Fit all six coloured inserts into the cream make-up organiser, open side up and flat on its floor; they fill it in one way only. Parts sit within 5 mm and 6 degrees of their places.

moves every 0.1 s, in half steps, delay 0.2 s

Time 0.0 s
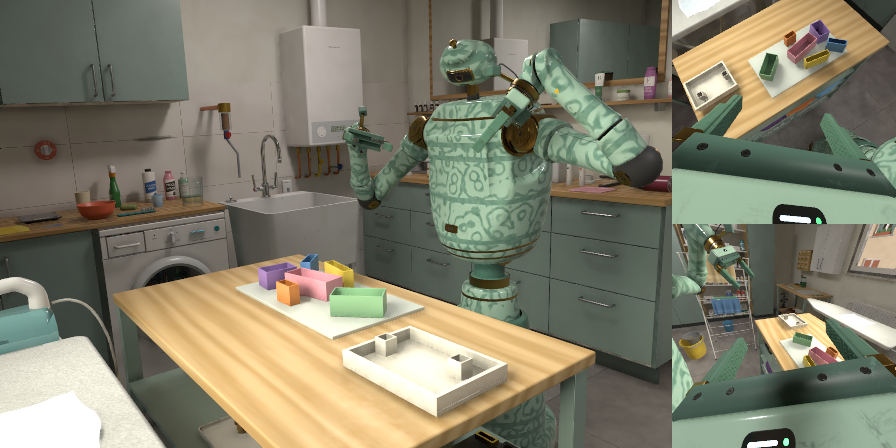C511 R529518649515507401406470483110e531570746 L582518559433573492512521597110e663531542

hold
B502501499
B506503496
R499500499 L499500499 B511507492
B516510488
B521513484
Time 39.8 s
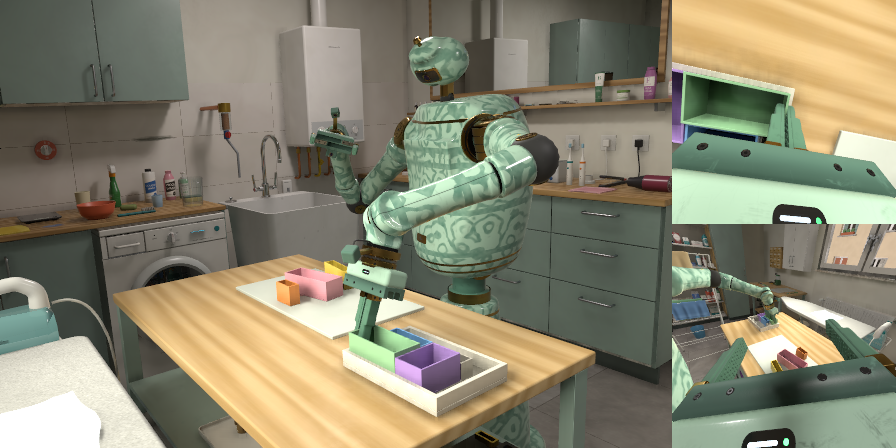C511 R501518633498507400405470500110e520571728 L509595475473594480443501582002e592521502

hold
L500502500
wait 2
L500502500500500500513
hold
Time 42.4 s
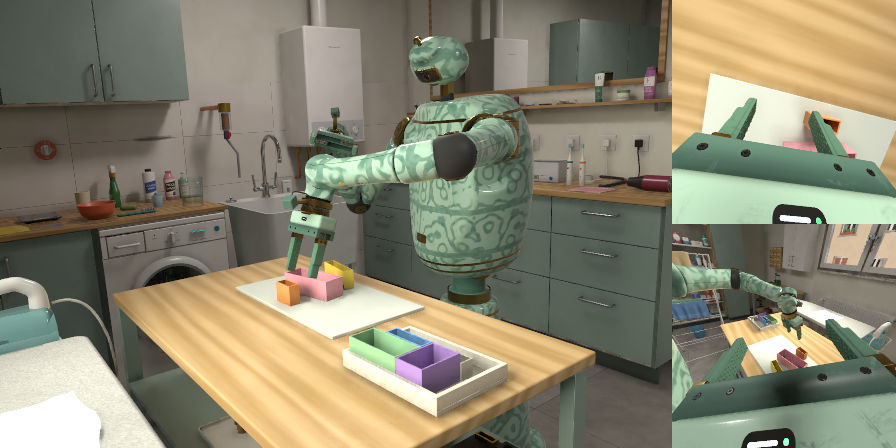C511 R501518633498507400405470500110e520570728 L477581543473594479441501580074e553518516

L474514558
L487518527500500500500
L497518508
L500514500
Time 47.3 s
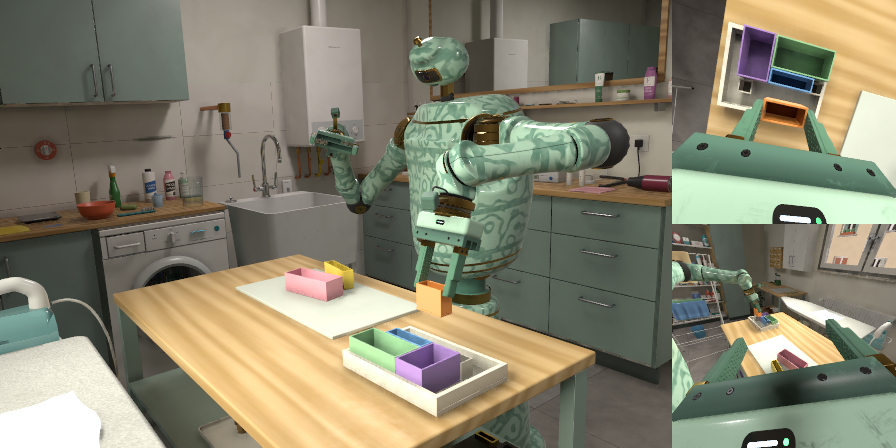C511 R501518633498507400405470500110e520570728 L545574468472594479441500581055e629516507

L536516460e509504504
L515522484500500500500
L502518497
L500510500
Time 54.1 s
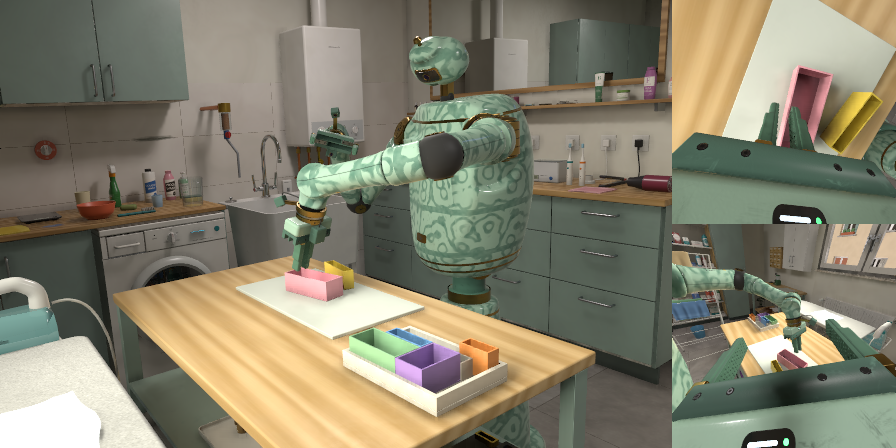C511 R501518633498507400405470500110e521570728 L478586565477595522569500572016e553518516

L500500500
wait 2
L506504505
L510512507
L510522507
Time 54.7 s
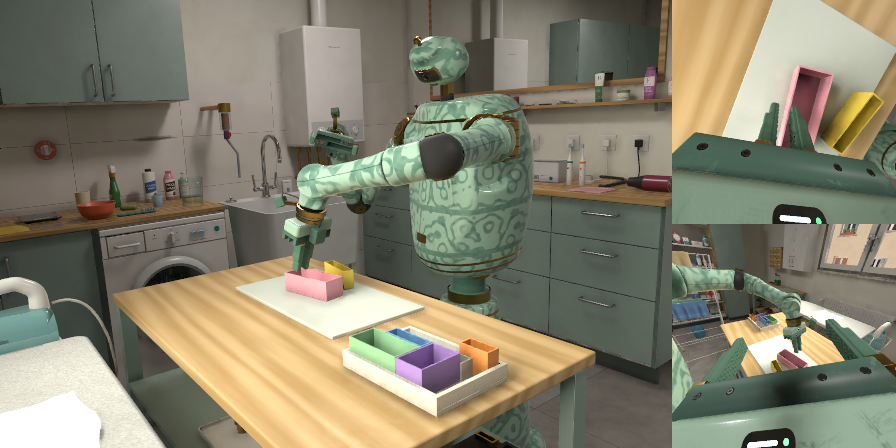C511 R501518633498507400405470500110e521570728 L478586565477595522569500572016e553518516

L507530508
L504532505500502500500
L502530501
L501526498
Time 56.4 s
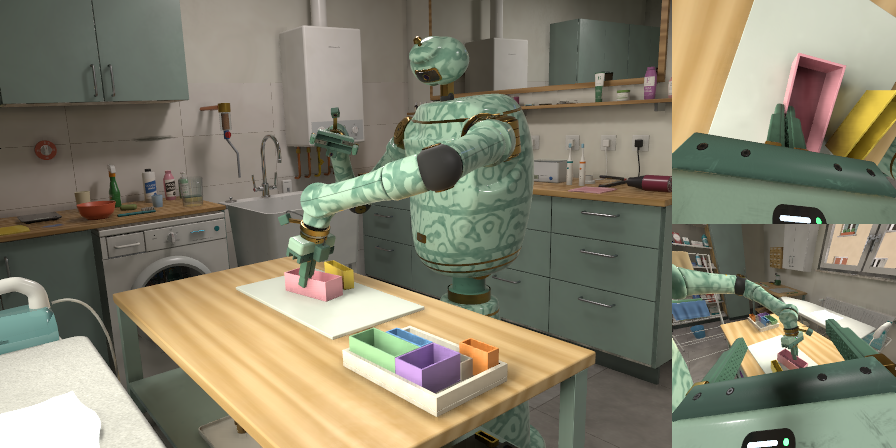C511 R501518633498507400405470500110e521570728 L480596566477595522570500572002e552523517

L504426498500496500500
L511420486500486500500
L520428470501472498500
L533456450501454498500
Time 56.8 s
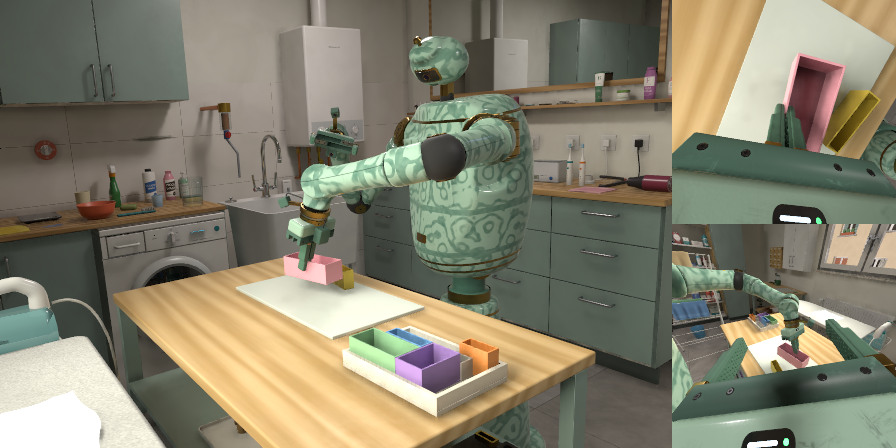C511 R501518633498507400405470500110e521570728 L481582565476595521567500575002e555517515

L543482437500440500500
L547498432500436500500
L547498432500436500500
L547500432500434497500
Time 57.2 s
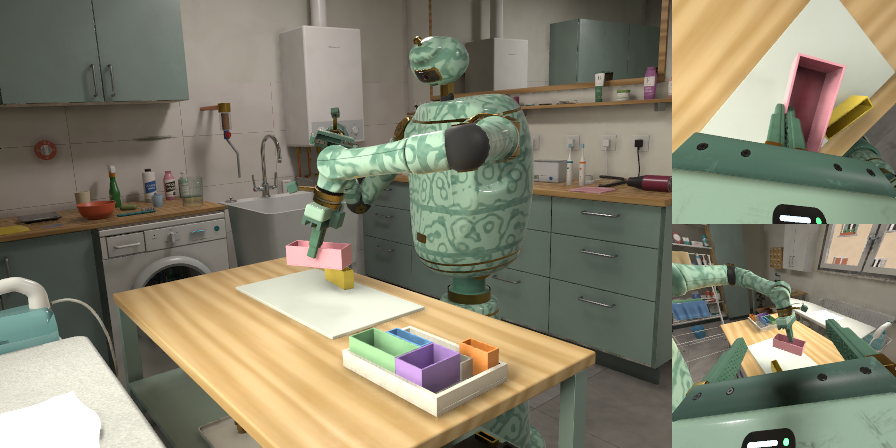C511 R502518633498507400405470500110e521570728 L489576553469594511532500595002e567514508

L548500431500434497500e551492483
L549500432500434500500
L549500432500434500500
L551500433498436499500
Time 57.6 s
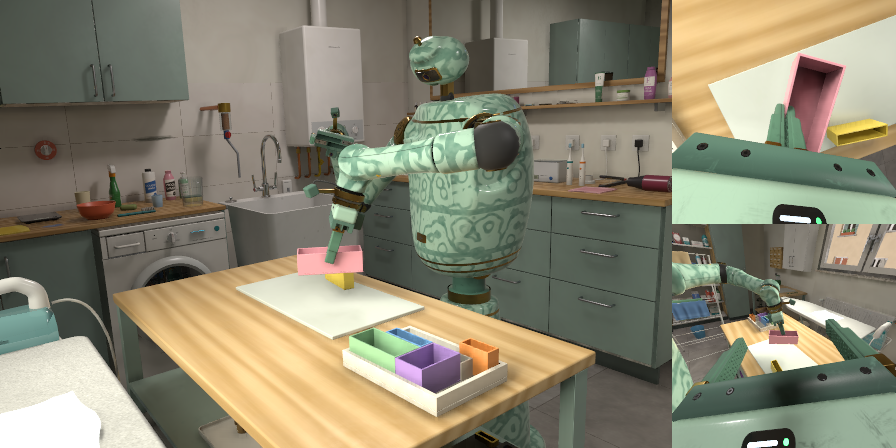C511 R501518633498507400405470500110e521570728 L498576538468594495484500599002e579513504

L549500432498436499500
L552500432500434500500
L553500434501434498500
L553500434500434497500
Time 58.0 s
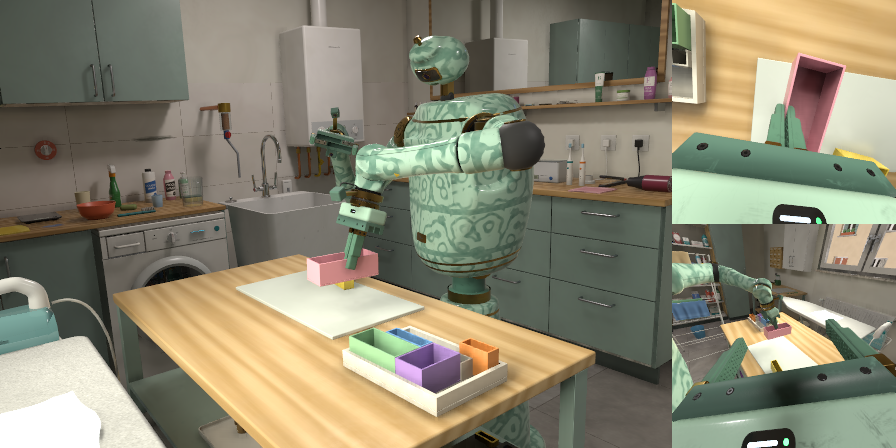C511 R501518633498507400405470500110e521570728 L509576523473594481440500580002e588514502

L551500433498436499500
L553500434498436499500
L555500434500434500500
L554500436500434500500
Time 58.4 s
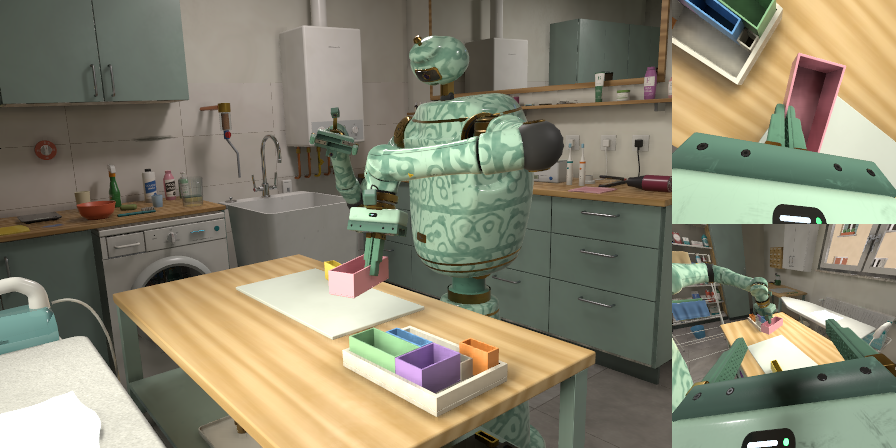C511 R501518633498507400405470500110e521570728 L520576509486594470410500544002e596515501

L553498437501436498500
L553498437500434497500
L553500437498434499500
L555500438498436499500
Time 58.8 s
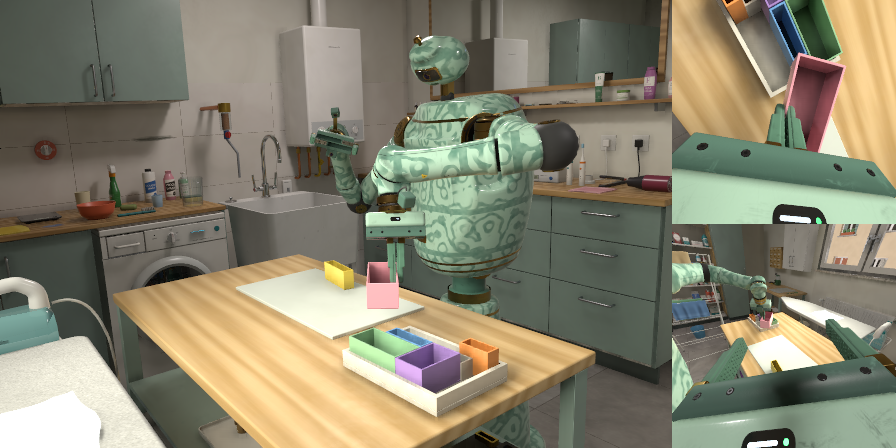C511 R501518633498507400405470500110e521570728 L531576495502594467400500496002e602515501

L553500440501438498500
L546502450500444500500
L537508458500454500500
L522516474498472499500
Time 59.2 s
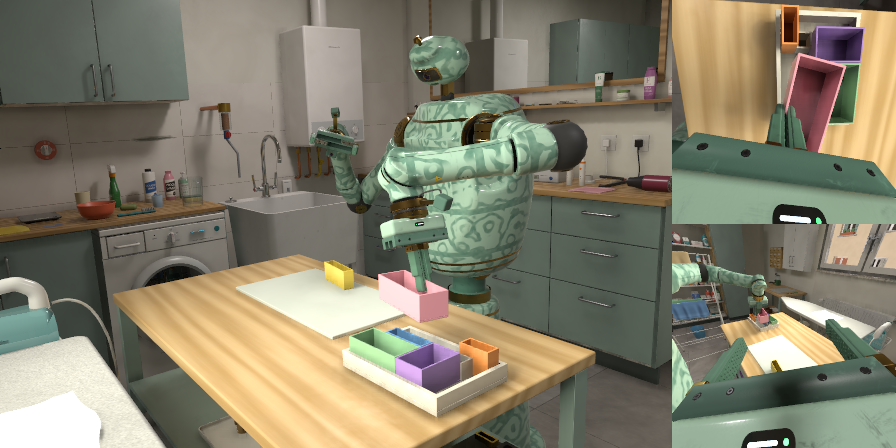C511 R502518633498507400405470500110e521570728 L542577482516594471412501452002e605515502

L510520490
L501516498500498500500
L499510502
L499504502
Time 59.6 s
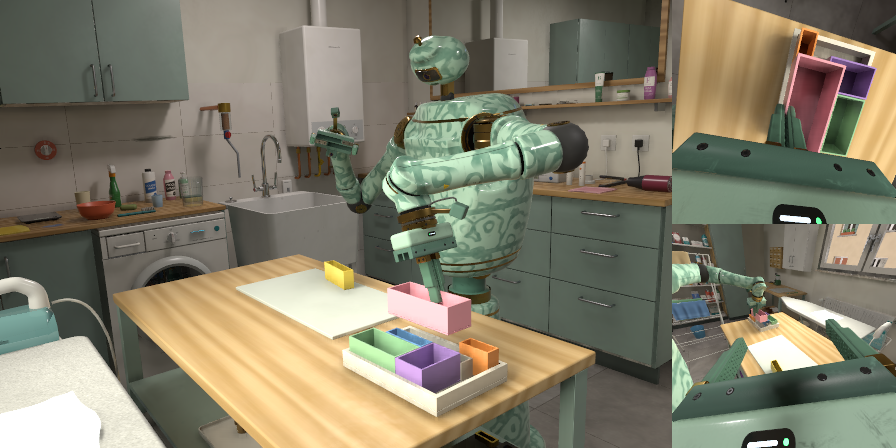C511 R501518633498507400405470500110e521570728 L545581479520594473419501441002e605516502

hold
L502500501
hold
hold
L500498500
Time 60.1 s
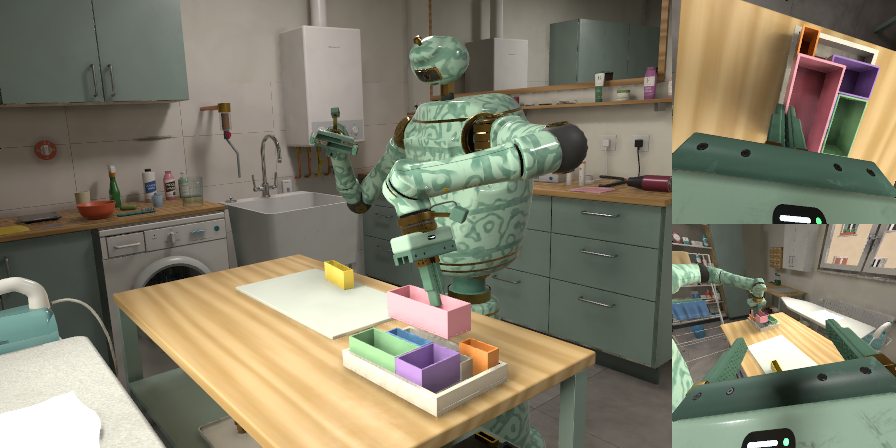C511 R501518633498507400405470500110e521570728 L545581479520594474419501441002e605516502

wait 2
L498500499
L495502496
L497506498
L499508502
L500512503
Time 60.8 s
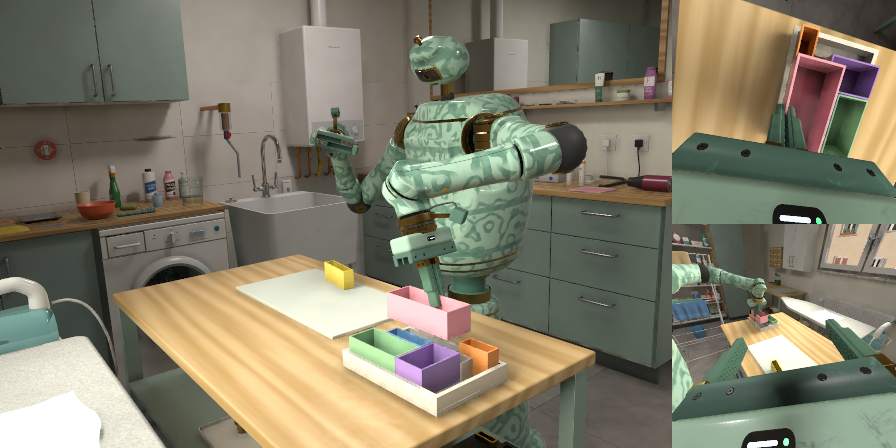C511 R502518633498507400405470500110e521570728 L544582478520594474419501441002e604516501

L500514500
L501516498
L500518500
L500518500
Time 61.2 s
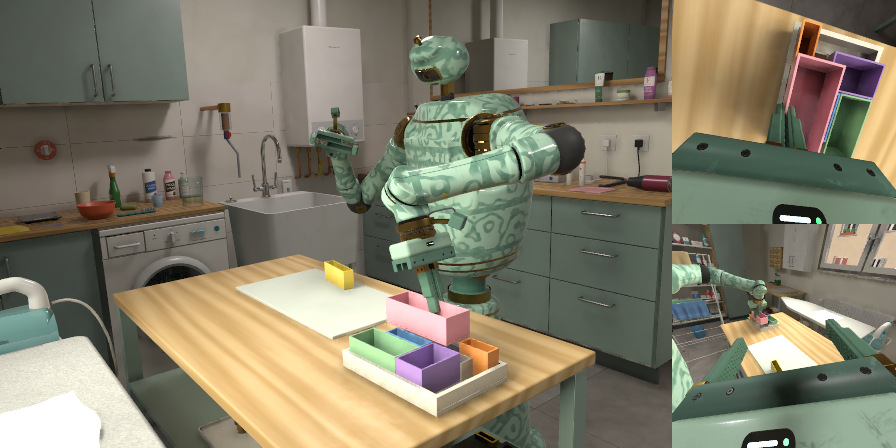C511 R502518633498507400405470500110e521570728 L544585479520594474419501441002e604517501

L500516500
L500510497
L501508496
L501510496
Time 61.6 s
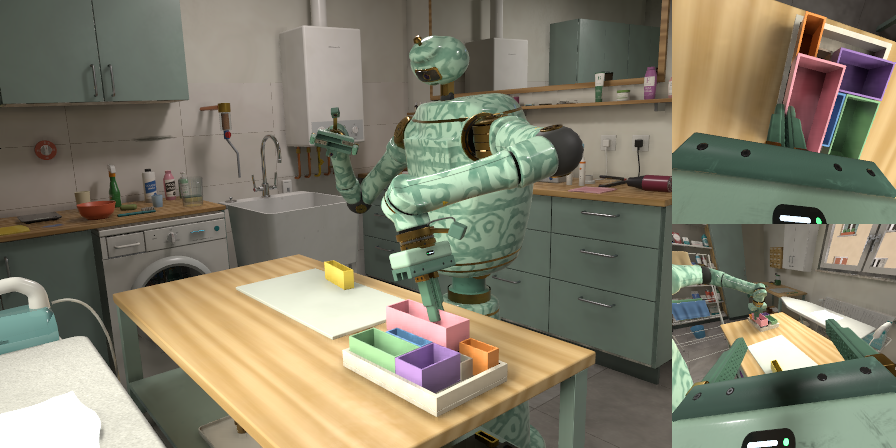C511 R501518633498507400405470500110e521570728 L544589478520594474419501441002e603518501

L501514498
L500520500
L499526502e488502499
L500522503e488500499
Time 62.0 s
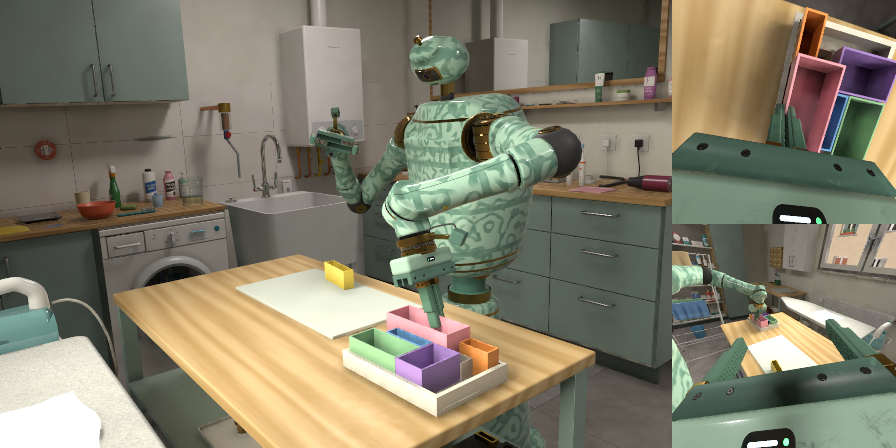C511 R502518633498507400405470500110e521570728 L544592478520594474419501442002e602518501

L499512502
L502504501
L502502501
hold
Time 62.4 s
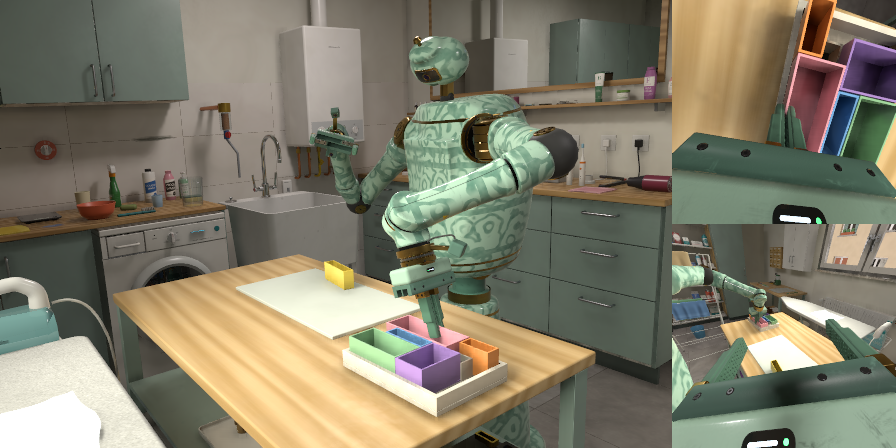C511 R501518633498507400405470500110e520570728 L544596478520594474419501442002e601518501

L500502500
hold
hold
L500502500500500500513
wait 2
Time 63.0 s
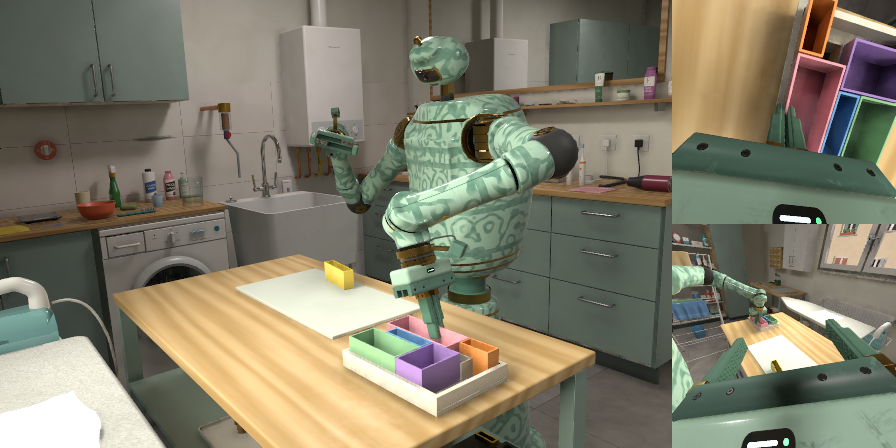C511 R502518633498507400405470500110e521570728 L544596478520594474419501442011e601518501

hold
L502492501
L502480501
L500458503
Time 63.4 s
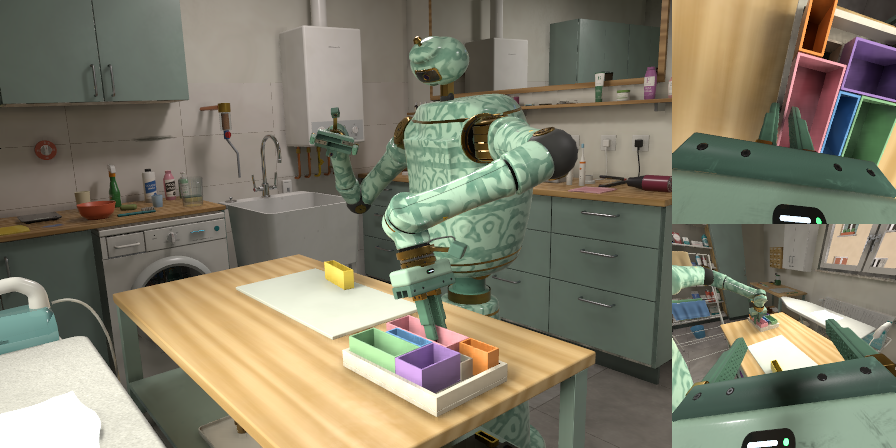C511 R502518633498507400405470500110e520570728 L544596478520594474419501442015e601518501

L498434503500504500500
L489430514500516500500
L475444533500536500500
L460464550498554499500
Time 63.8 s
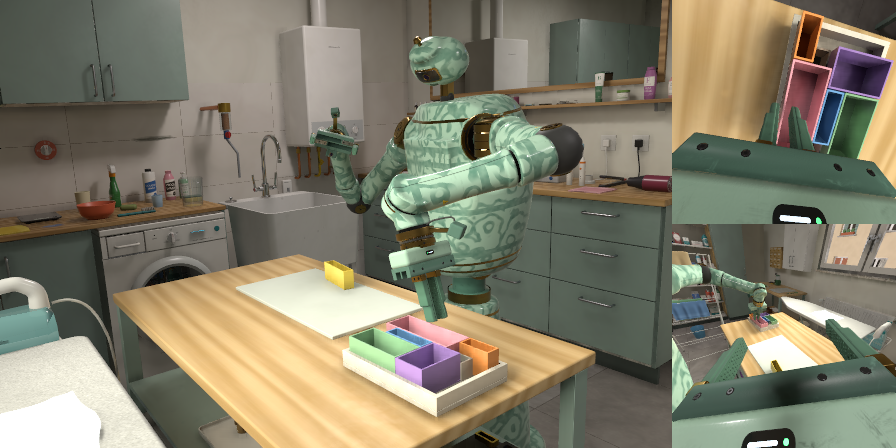C511 R502518633498507400405470500110e520570728 L543584479518594473416501446015e604516501

L452484556498562499500
L449498560500566500500
L451502561500566500500
L451500564500566500500
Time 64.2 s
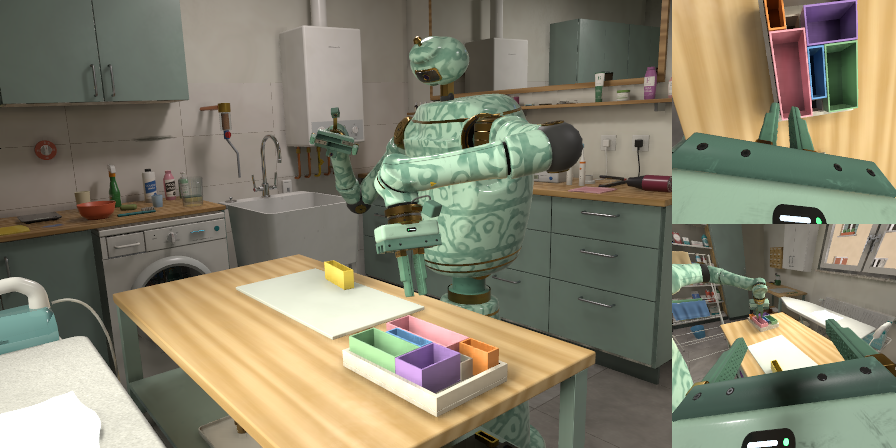C511 R501518633498507400405470500110e521570728 L533580491506594467401501486015e602516501

L453500565502564501500
L455500566502566501500e480494500
L455500569500566500500
L456500567499564502500
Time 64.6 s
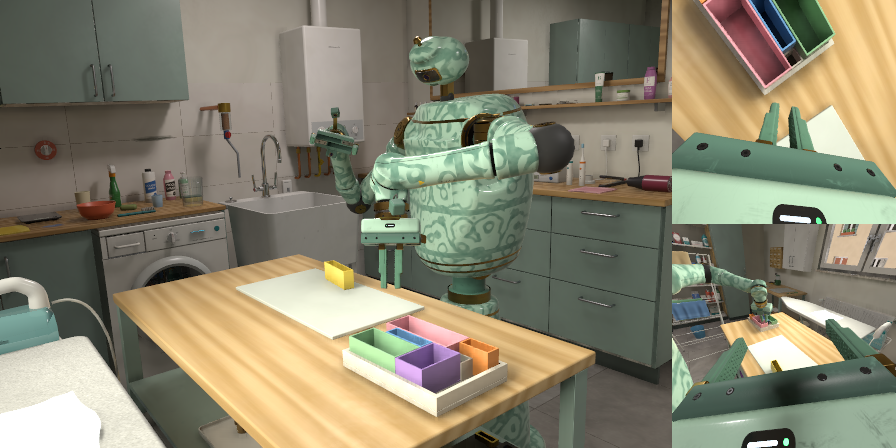C511 R501518633498507400405470500110e520570728 L523580505490594468406501534015e598515501

L458502571502566501500
L461500571502566501500
L463500572502566501500
L464500573502566501500
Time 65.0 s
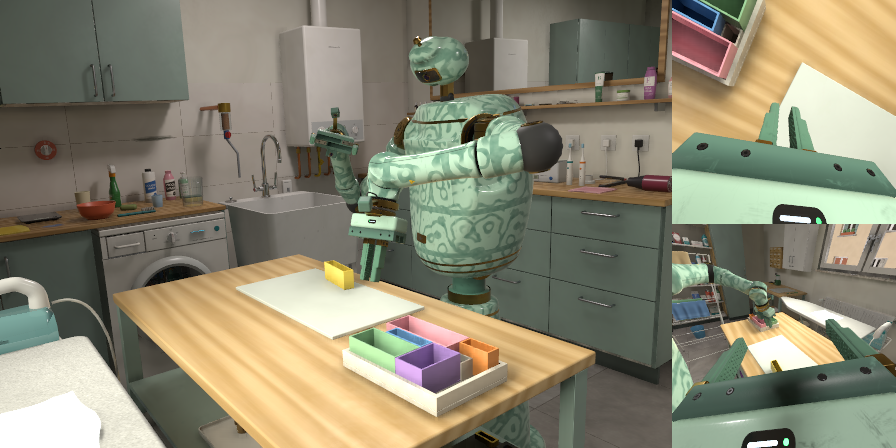C511 R502518633498507400405470500110e520570728 L514580520476594477433501574015e592515502

L466500575502564501500
L469500577502564501500e466492505
L472500579500566500500e462496506
L477498580500566500500e461500508
